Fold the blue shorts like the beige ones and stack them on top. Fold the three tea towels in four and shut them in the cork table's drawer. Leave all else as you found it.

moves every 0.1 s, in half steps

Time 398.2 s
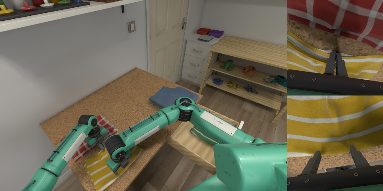C541 R464687324498600502566500575070e546631371 L434693353518597486562500578004e402637271

L502464499504502507500
L502466499506502508500
L501470498
L501480498503500503500
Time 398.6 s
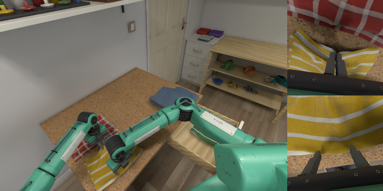C541 R464687324498600502566500575070e546631371 L433686353513599490563500578004e401634270

hold
hold
hold
hold
R501516502500510500500
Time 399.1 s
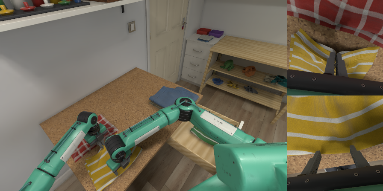C541 R464687324498600502567500575070e546631371 L433686353512599490563500578004e401634269

R500532506500518500500
R501532504500514500500
R500522500
R502518499499500502497
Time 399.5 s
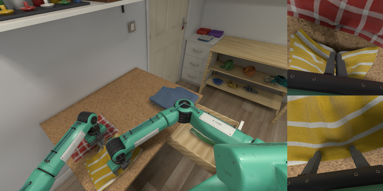C541 R464693325498600502573500569069e546634370 L433686353512599490563500578004e401634269

R502516499
R502512501
R502514501
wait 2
R502514501502500501503
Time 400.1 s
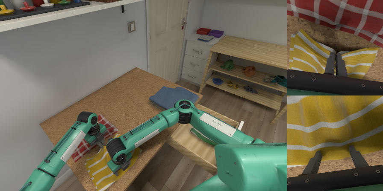C541 R464694325498600502572500569067e546635371 L433686353512599490563500578004e401634269

hold
R502514501500500500490
R502516501500500500490
hold
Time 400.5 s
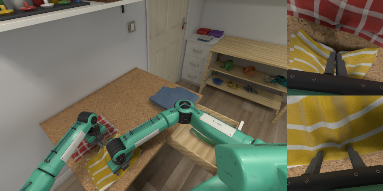C541 R464694325498600502572500569060e546635370 L433686353512599490563500578004e401634269

hold
R502514501502500501490
hold
hold
hold
